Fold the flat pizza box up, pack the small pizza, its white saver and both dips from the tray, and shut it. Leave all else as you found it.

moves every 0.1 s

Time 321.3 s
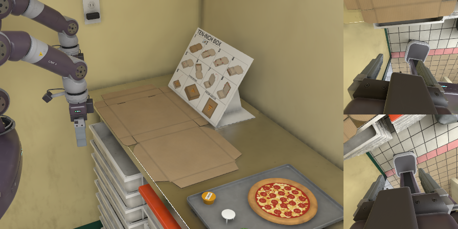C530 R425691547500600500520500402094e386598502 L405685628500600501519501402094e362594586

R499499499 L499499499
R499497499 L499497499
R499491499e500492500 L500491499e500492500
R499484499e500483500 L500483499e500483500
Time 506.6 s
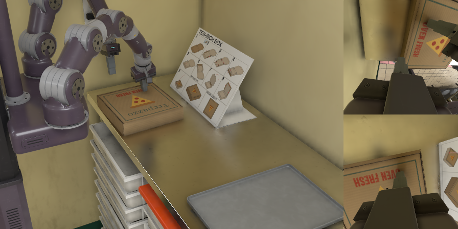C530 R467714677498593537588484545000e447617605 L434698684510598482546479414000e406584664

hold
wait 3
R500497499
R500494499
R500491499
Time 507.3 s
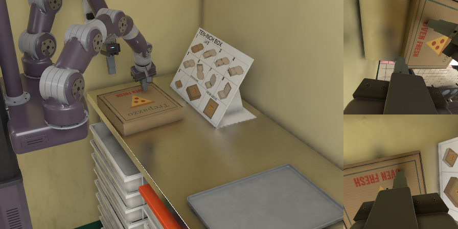C530 R467713677498593537588484545000e447617605 L434698684510598482546479414000e406584664

R499488498
R499482498
R500476495500500499521 L500496499500500500540
R503475477496500498500 L500484498502500501540
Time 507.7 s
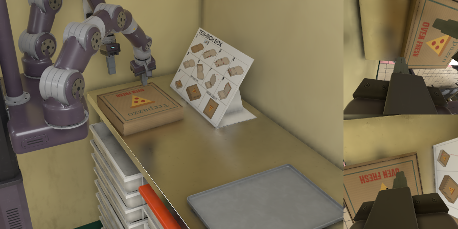C530 R467705677499593537588483545000e446611603 L434697684510598481546479414013e406583664

R507477457492501497540 L501471496503501502540
R509478447490502496522 L501466495504500502520
R509479445488502496520 L501468496504500502500
R509479446487502495500 L500480497
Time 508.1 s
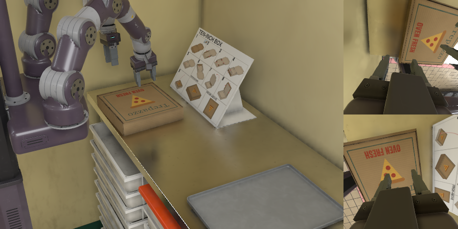C530 R471695656505597525588484546060e445596593 L435684683507599487546486412060e402575655

R509480447487502495500
R509479448488502496500
R508480451490502497500
R505488467494501498500
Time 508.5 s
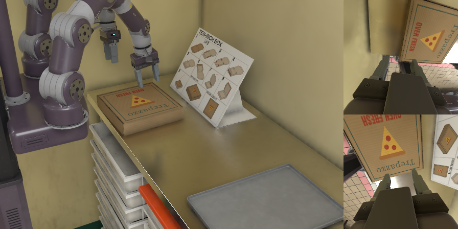C530 R475686634512599509588485545060e442585582 L435682683506599487546486412060e402575654

R501496487497500499500
hold
hold
hold
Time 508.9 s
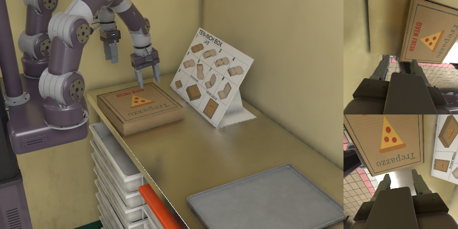C530 R476686632512599507588486546060e442584581 L435682683506599487546486412060e402575654

hold
hold
hold
hold
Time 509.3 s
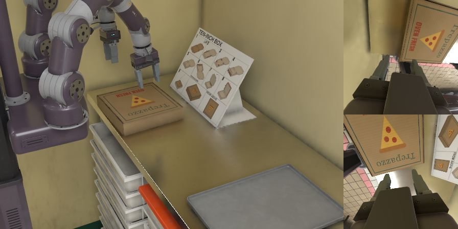C530 R475686631512599507588486546060e442584581 L435682683506599487546486412060e402575654

hold
hold
hold
hold
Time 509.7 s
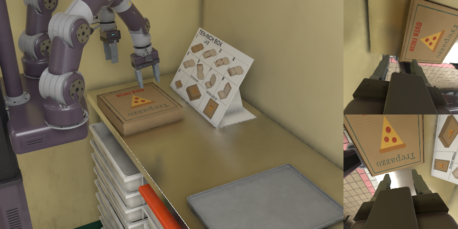C530 R476686632512599507588486546060e442584581 L435682683506599487546486412060e402575654

hold
hold
hold
hold
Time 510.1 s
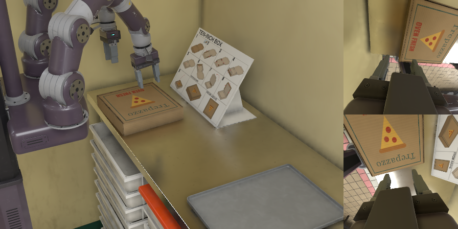C530 R476686632512599507588486546060e442584581 L435682683506599487546486412060e402575654

done
